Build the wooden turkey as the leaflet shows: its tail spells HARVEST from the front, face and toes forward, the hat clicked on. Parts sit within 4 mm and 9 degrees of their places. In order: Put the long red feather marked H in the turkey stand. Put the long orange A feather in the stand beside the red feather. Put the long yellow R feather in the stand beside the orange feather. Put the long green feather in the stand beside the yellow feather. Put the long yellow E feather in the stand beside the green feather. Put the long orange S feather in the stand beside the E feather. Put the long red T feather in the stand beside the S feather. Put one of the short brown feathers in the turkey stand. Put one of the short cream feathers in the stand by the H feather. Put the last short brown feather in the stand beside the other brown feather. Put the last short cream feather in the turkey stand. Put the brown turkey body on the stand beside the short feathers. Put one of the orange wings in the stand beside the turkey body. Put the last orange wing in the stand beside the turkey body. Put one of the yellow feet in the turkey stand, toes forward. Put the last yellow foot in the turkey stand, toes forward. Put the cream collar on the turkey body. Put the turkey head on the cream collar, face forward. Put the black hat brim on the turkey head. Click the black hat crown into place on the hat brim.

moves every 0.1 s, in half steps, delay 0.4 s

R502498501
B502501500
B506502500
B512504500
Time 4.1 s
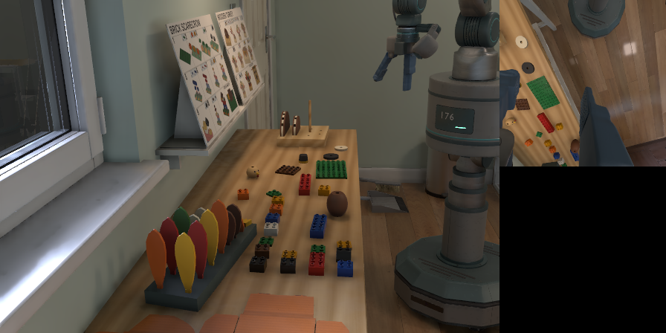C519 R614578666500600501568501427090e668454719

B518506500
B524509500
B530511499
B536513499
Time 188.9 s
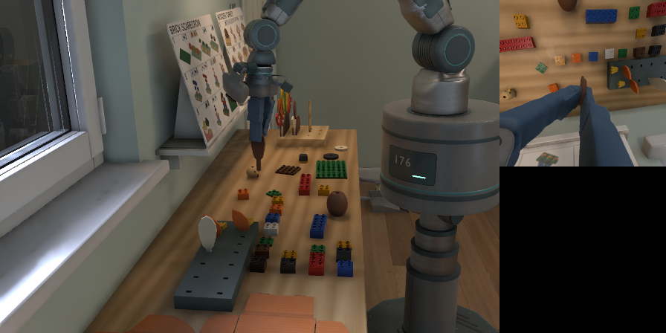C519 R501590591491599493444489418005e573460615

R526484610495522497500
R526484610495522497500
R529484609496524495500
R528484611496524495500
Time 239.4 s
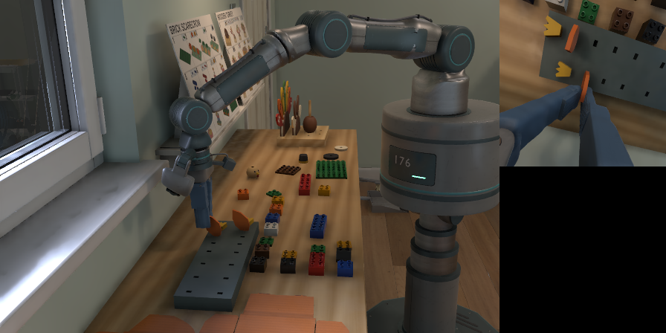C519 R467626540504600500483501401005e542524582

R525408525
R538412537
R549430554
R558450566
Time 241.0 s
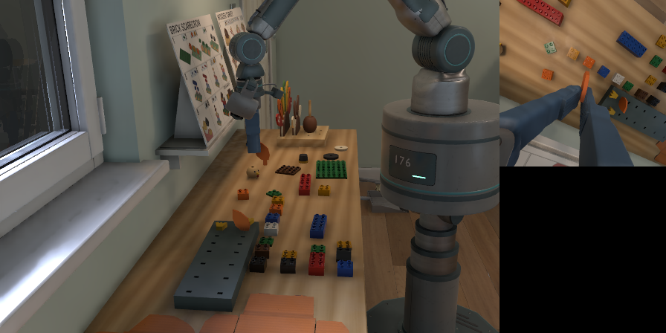C519 R500598591502600500512499401005e564467611

R541508605503464499500
R539508604503464499500
R538508606502462501500
R538508606503462502500
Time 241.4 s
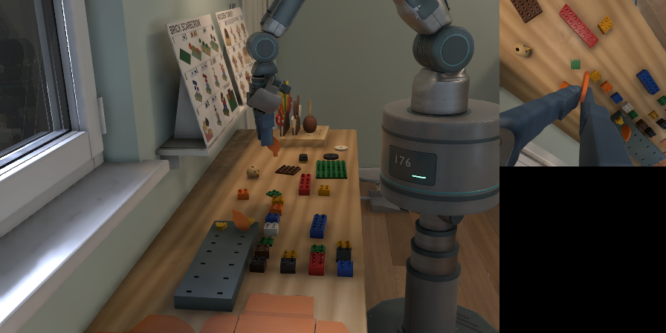C519 R509600613501600501539501408005e568462621

R538508606504462500500
R537508607504464500500
R536508606504464500500
R536508606504462500500
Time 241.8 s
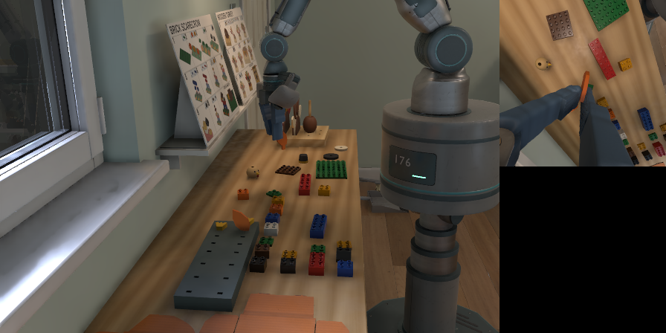C519 R516603635500600502562501422005e571460632

R536510606504462500500
R536510606503464499500
R535510608504464500500
R535510608504464500500
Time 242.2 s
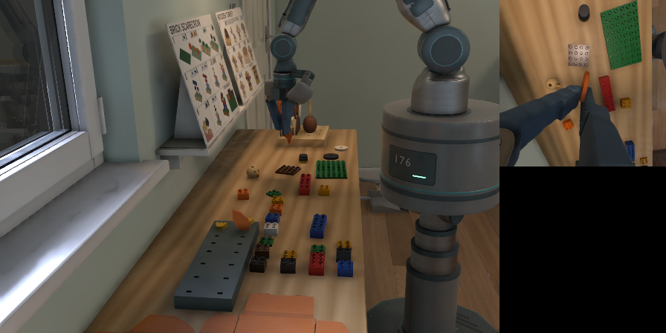C519 R524605657499600503581503442005e573459644

R536510606504466500500
R535510608504472500500
R535512608503484499500
R536514606503492499500
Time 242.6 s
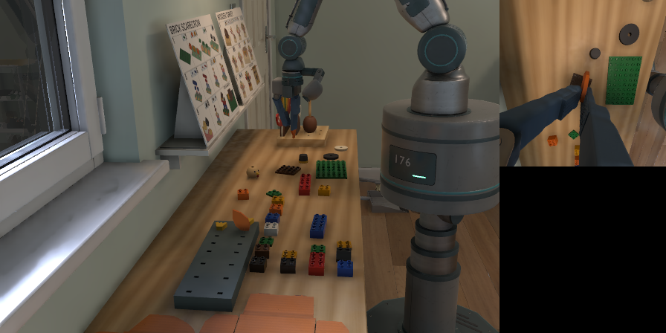C519 R531608679498600504594504465005e575460656

R536514606
R536514606
R534514605
R533516603
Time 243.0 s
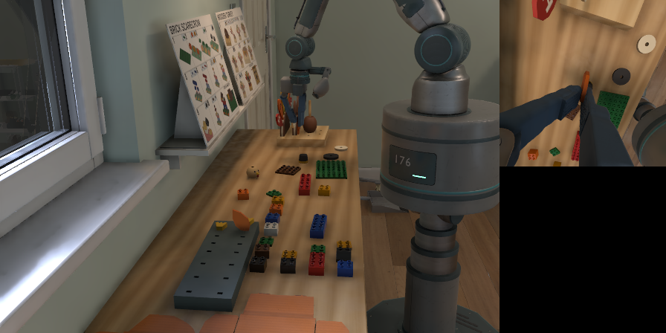C519 R538610702497600504598504479005e578464669

R531518592
R526518579
R519518561
R514516546
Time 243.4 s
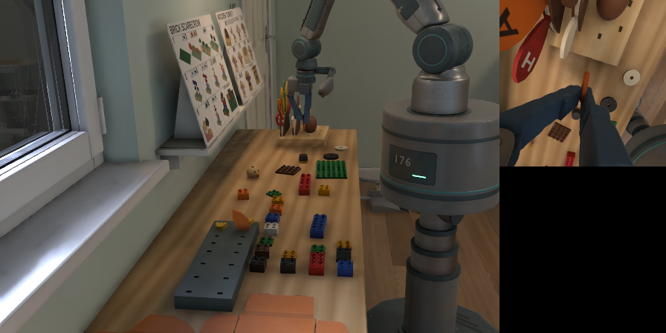C519 R545614723497600505598504479005e582469682

R508514529
R507510516
R504504505
hold
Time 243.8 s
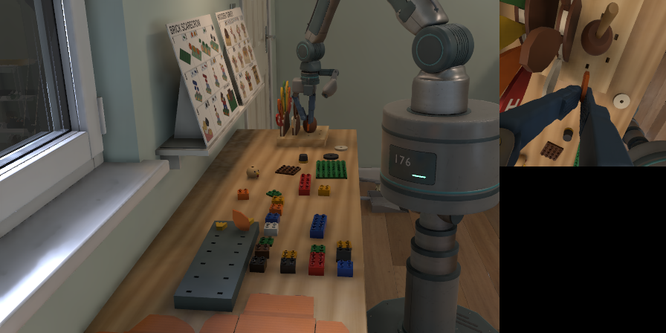C519 R549618737497600505598504479005e584475691

hold
hold
hold
hold
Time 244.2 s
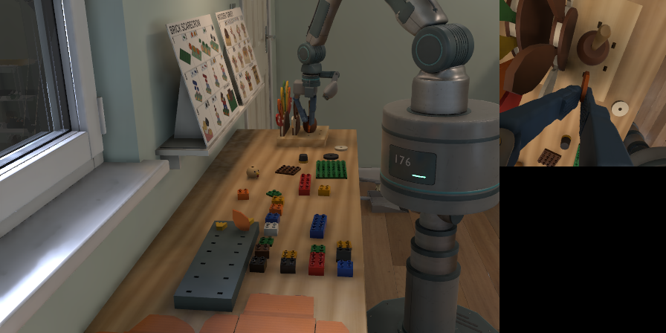C519 R550620739497600505598504479005e584476693

R499500497
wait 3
R500502500
R498508499
R499512497
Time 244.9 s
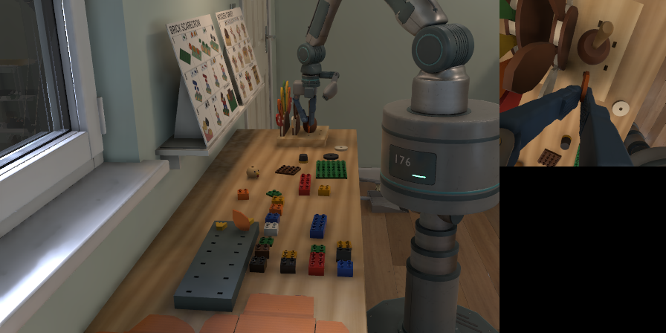C519 R550620739497600506598504479005e583476693

R501514498
R501516498
R501516498
R501516498
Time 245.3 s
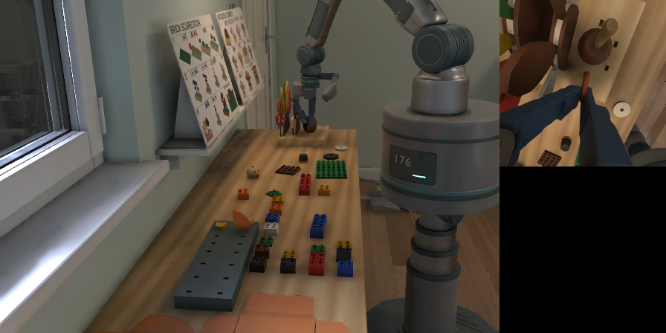C519 R549622739497600505598504479005e583478693

R501512498
R500506500
hold
hold
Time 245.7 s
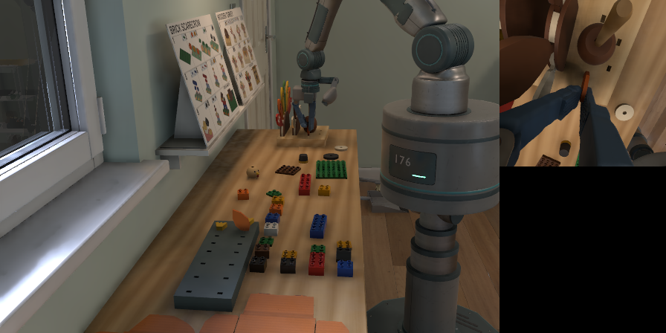C519 R549626739497600506598504479005e581480695

R501498498500500500510
R501498498500500500506
hold
hold
hold
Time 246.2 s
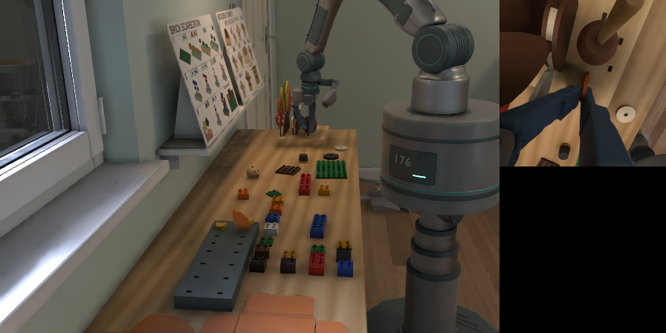C519 R549627739497600506598504479005e581481695

hold
hold
hold
R503490499
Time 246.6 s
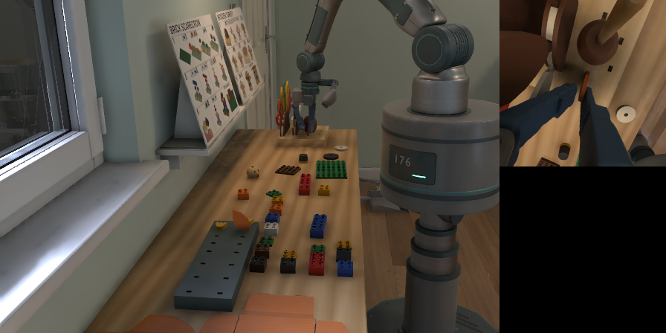C519 R549627739498600506598504479012e581481695

R506482499
R507468497
R505460496
R502454492
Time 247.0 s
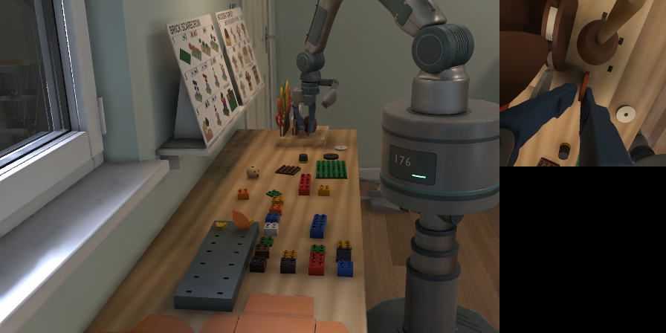C519 R549627739497600505598504479012e581481695

R499454486
R493456465
R488460443
R480466417
